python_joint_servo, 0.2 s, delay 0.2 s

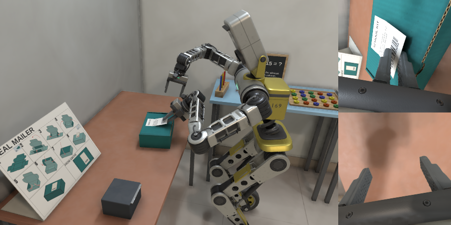R joints 108 46 -95 112 -89 87 -24, 451 -168 921, 26 0 -97, 97 1 26, 80. L joints 63 25 -73 123 20 -103 168, 470 53 859, 76 1 -64, -64 0 -76, 12. Torso joints 285. Base. Camera 337 1300 1565, 8 -88 -47, -100 -10 0
right.servo_j([1.881, 0.800, -1.656, 1.952, -1.559, 1.513, -0.426])
right.gripper.move(0.080)
left.servo_j([1.092, 0.430, -1.270, 2.147, 0.343, -1.791, 2.932])
left.gripper.move(0.012)
torso.move(0.285)
base.move(0.000, 0.000, 0.000)

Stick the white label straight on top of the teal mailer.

right.servo_j([1.882, 0.800, -1.656, 1.952, -1.558, 1.514, -0.427])
left.servo_j([1.002, 0.402, -1.215, 2.235, 0.274, -1.894, 2.895])
left.gripper.move(0.000)
